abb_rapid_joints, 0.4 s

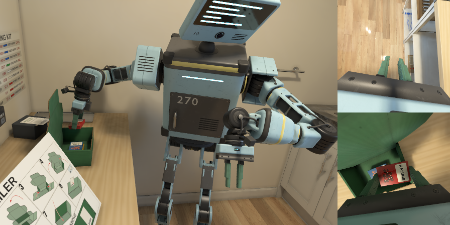R joints -46 46 67 138 63 -97 82, 170 -549 121, 4 -20 -98, -98 -21 0, 79. L joints 86 36 -77 124 43 -100 88, 471 140 141, 50 7 -86, 14 -99 0, 24. Torso joints 465. Base. Camera 1122 -11 599, -93 -11 -36, -15 98 9
T_ROB_R: MoveAbsJ [-46.5,46.0,66.6,137.7,63.0,-97.4,81.9], vmax, fine, tool0;
T_ROB_R: g_MoveTo 78.9;
T_ROB_L: MoveAbsJ [85.9,36.1,-76.9,124.0,43.1,-99.6,87.5], vmax, fine, tool0;
T_ROB_L: g_MoveTo 24.2;
Set_torso [465.0];
Set_base [0.0,0.0,0.0];

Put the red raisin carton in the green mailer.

T_ROB_R: MoveAbsJ [-44.9,58.1,51.0,136.4,52.9,-88.1,87.3], vmax, fine, tool0;
T_ROB_R: g_MoveTo 64.4;
Set_base [0.0,-0.1,0.0];
